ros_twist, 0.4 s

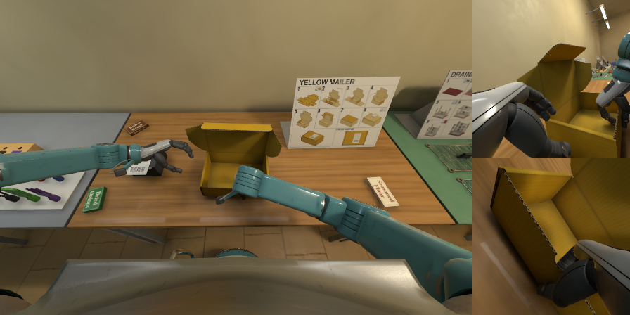R 358 -28 16, -23 -15 -96, 96 15 -25, 0, tips 18 37 124, 17 48 122, 5 47 122. L 438 186 122, -15 -67 -73, -73 57 -38, 50, tips 15 -14 124, 21 -79 125, 4 -79 125. Base. Head 0 55. Camera 125 0 593, 58 0 -82, 0 -100 0

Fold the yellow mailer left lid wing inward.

right_twist: {linear: {x: 0.000, y: 0.000, z: 0.000}, angular: {x: 0.00, y: 0.00, z: 0.00}}
right_gripper: {position: 0.000}
right_thumb: {thumb_x: 0.000, thumb_y: 0.000, thumb_z: 0.000}
right_index: {index_x: 0.000, index_y: 0.000, index_z: 0.000}
right_middle: {middle_x: 0.000, middle_y: 0.000, middle_z: 0.000}
left_twist: {linear: {x: 0.043, y: 0.022, z: 0.021}, angular: {x: -0.33, y: 0.41, z: 0.50}}
left_gripper: {position: 0.050}
left_thumb: {thumb_x: 0.000, thumb_y: 0.000, thumb_z: 0.000}
left_index: {index_x: 0.000, index_y: 0.000, index_z: 0.000}
left_middle: {middle_x: 0.000, middle_y: 0.000, middle_z: 0.000}
cmd_vel: {linear: {x: 0.000, y: 0.000}, angular: {z: 0.000}}
head: {pan: 0.00, tilt: 0.00}
